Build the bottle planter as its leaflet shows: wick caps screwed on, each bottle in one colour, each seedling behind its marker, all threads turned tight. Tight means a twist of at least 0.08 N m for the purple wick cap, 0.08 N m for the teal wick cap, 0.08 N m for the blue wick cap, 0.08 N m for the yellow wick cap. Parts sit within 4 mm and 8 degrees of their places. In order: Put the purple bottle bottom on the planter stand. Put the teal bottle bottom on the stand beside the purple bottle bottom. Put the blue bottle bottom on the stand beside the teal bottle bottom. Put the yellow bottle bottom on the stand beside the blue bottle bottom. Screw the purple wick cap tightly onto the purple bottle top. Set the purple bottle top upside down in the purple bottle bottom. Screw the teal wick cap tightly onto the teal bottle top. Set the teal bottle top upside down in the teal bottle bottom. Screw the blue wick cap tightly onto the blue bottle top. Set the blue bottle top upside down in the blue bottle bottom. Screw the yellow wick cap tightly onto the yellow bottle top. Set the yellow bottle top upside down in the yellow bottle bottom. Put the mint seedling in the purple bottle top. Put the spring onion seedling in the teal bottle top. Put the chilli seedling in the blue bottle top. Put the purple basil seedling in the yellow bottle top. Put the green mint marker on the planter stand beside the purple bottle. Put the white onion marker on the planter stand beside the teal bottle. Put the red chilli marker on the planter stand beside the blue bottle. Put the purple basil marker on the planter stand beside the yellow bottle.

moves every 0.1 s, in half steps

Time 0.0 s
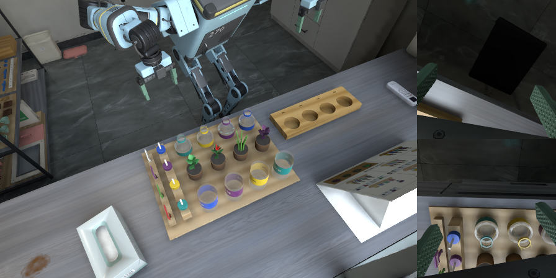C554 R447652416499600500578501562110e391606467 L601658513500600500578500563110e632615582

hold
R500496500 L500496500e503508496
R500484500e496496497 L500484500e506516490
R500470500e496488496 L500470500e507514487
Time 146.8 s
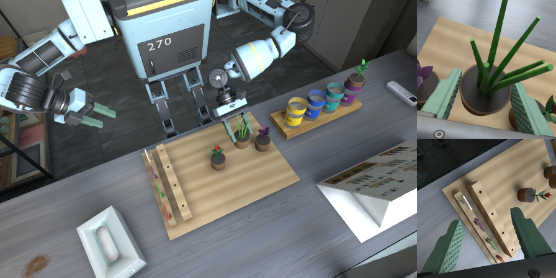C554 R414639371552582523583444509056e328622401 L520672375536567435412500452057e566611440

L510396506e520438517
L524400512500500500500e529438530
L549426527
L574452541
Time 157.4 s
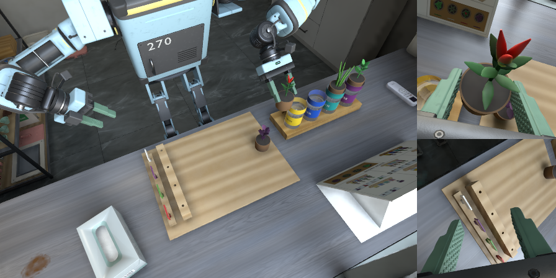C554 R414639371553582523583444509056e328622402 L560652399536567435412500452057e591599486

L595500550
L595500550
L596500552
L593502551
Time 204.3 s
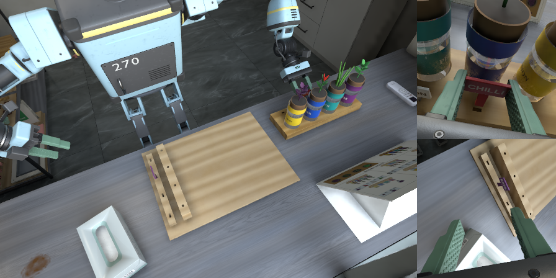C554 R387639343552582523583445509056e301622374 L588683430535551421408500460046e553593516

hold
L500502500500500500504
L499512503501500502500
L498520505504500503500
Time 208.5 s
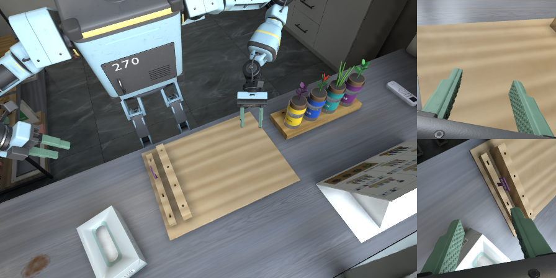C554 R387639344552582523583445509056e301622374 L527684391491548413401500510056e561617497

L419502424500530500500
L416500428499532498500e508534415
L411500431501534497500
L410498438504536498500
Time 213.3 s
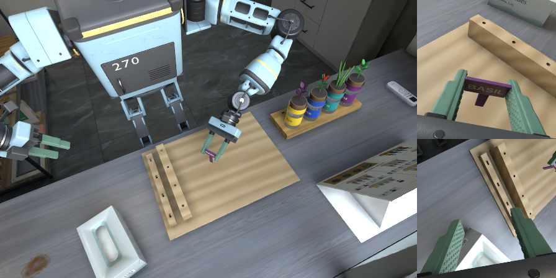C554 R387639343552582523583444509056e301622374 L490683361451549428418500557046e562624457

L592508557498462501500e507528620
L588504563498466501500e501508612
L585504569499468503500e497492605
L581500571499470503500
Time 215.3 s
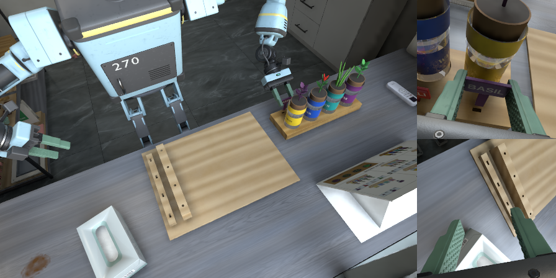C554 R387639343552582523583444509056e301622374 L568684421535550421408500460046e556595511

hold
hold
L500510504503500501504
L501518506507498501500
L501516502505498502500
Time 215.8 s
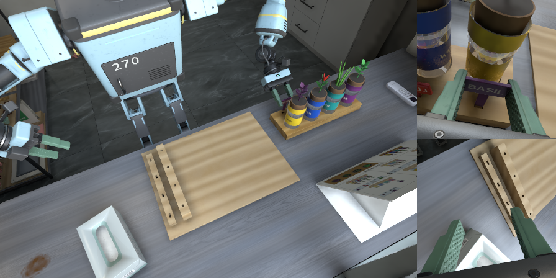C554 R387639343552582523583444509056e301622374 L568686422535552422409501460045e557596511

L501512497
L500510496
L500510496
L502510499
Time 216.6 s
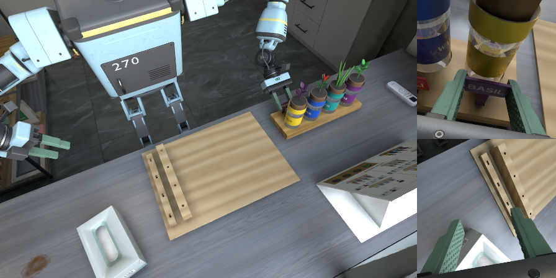C554 R387639343552582523583444509056e301622374 L568689421535553422409501459045e558599509

hold
L500510500
L500520500
L501522502
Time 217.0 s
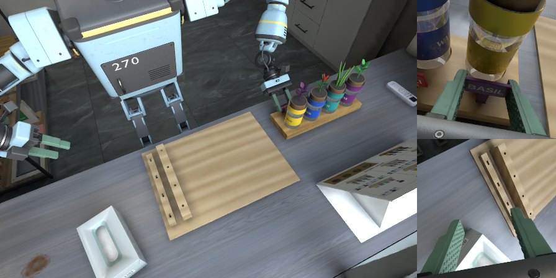C554 R387639343552582523583445509056e301622374 L568692421535553423409501459045e558601509

L501518502500500500511
L498510501
L500504500
hold
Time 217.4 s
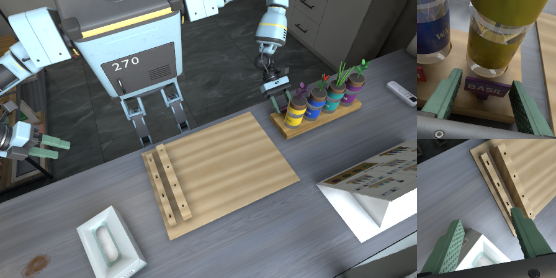C554 R387639344552582523583444509056e301622374 L568694422535553423409501459056e558603508

hold
hold
L496490513
L489480528500500500534
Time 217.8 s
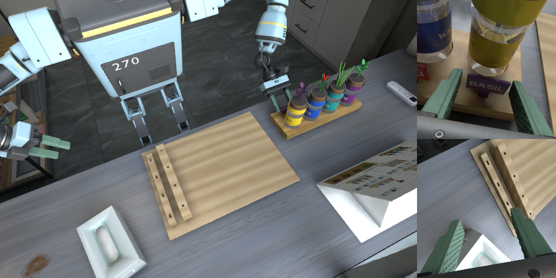C554 R387639343552582523583445509056e301622374 L568693424535553423409501459059e558601508

L488468547
L495458561
L516454563
L538452561e465432533
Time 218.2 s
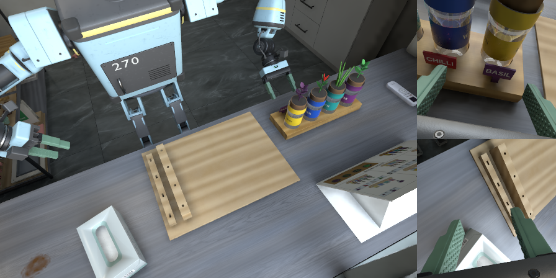C554 R387639344552582523583444509056e301622374 L569683436535553423409501459090e554588514

L549454556e463442532
L549460552
L535472538
L523480524
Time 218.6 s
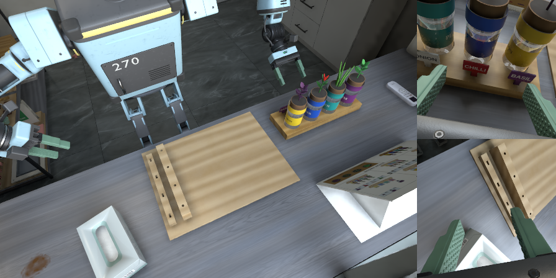C554 R387639344552582523583444509056e301622374 L577676446534553423409500460090e547577519

L513490512502500499500
hold
hold
hold
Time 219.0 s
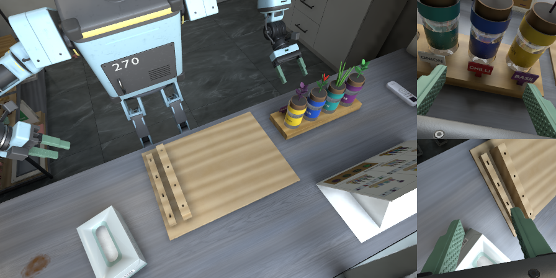C554 R387639343552582523583444509056e301622374 L579675447535553423409501460090e546576519

hold
hold
hold
hold
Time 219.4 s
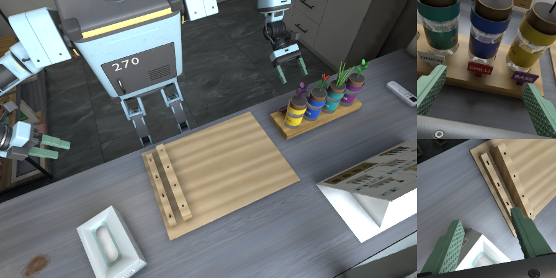C554 R387639343552582523583444509056e301622374 L579675447535553423409501460090e546576519

hold
hold
hold
hold
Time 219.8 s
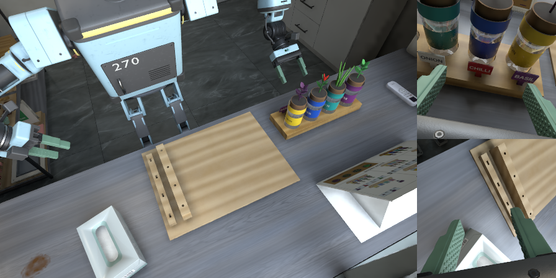C554 R387639343552582523583444509056e301622374 L579675447535553423409501460090e546576519

done
